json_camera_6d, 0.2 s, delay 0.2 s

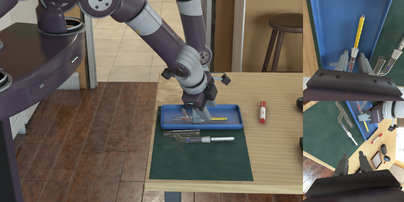R 155 24 1380, 35 54 77, 37 -83 41, 34. L 146 55 1631, 0 89 45, -8 45 -89, 33. Base. Camera 1534, -3 -89 -45
{"right": {"position": [0.155, 0.024, 1.380], "rotation": [-0.860, -0.140, 0.491, 0.372, -0.831, 0.413], "gripper": 0.034}, "left": {"position": [0.146, 0.055, 1.631], "rotation": [0.997, 0.034, -0.073, -0.081, 0.446, -0.892], "gripper": 0.033}, "base": [0.000, 0.000, 0.000]}

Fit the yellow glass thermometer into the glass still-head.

{"right": {"position": [0.155, 0.024, 1.381], "rotation": [-0.860, -0.140, 0.491, 0.372, -0.831, 0.413], "gripper": 0.034}, "left": {"position": [0.145, 0.045, 1.626], "rotation": [0.997, 0.034, -0.073, -0.081, 0.446, -0.892], "gripper": 0.033}, "base": [0.000, 0.000, 0.000]}
